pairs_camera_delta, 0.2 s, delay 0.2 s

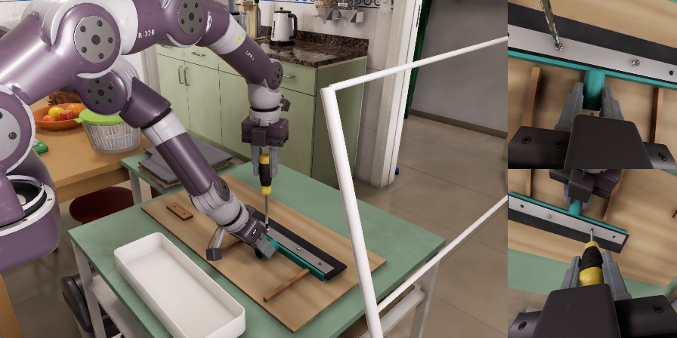R 27 2 948, 3 89 46, -94 -14 32, 29. L 22 183 952, 49 60 64, 64 25 -72, 28. Base. Camera 616, -1 -90 -44

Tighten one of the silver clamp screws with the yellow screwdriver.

R: position x=-1 y=-5 z=-2 rotation rx=-1.3 ry=-38.6 rz=-20.3 grip=-10 | L: position x=+0 y=+0 z=+0 rotation rx=+0.0 ry=+0.0 rz=+0.1 grip=-6 | base forward=+0 left=+0 turn_left=+0.0
